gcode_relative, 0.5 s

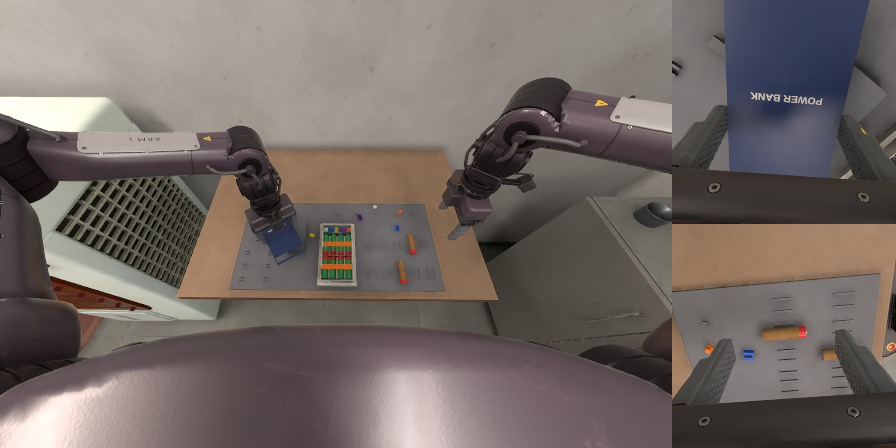R 426 -281 158, 0 0 -100, -100 1 0, 80. L 445 162 68, 0 0 -100, 52 -85 0, 87. Base. Head 0 58. Camera 125 -1 626, 53 0 -85, 0 -100 0

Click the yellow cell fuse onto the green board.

T1 G91 G1 X0.0 Y0.5 Z0.1
T2 G91 G1 X-14.7 Y56.1 Z0.4 A-0.1 B0.0 C36.7 S83.5
